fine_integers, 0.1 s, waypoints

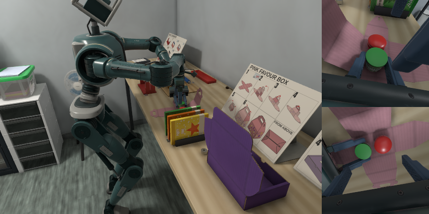R 430 -107 87, -1 0 -100, 0 -100 0, 110. L 453 -78 23, 0 -87 -50, -100 0 -1, 40. Base. Camera 249 -1180 588, 7 89 -46, 99 -10 -4
43010,-10673,8713,-31385,31,95,10966,45285,-7774,2346,15818,-15881,9228,4027,0,0,0

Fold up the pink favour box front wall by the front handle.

35305,-10842,7773,-31371,2,47,10966,45282,-7777,2161,15912,-15986,9206,3238,12,7,1
